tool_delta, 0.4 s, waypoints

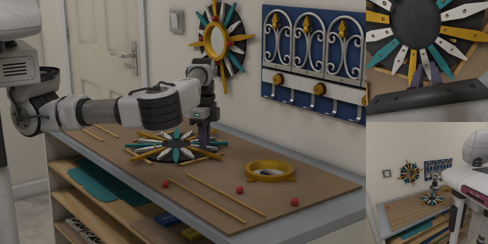R 48 538 1554, 1 100 0, 38 0 92, 18. Base. Camera 569, -1 29 96, 100 3 0

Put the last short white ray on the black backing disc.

R500500501500500500515 B500500500
